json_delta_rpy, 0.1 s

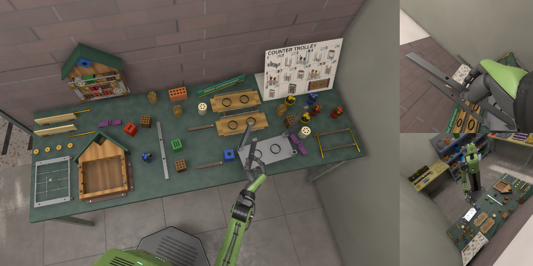R 611 -196 273, 80 59 -8, 59 -80 10, 11, tips 15 33 124, 22 60 125, 3 59 124, -10 35 62. Base. Camera 219 -128 1381, 35 15 -92, 39 -92 -1

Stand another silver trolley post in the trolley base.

{"arm": {"position": {"x": 5.1, "y": -3.6, "z": -3.6}, "rotation": {"roll": 1.5, "pitch": -1.1, "yaw": 0.2}, "grip": 0.00}}
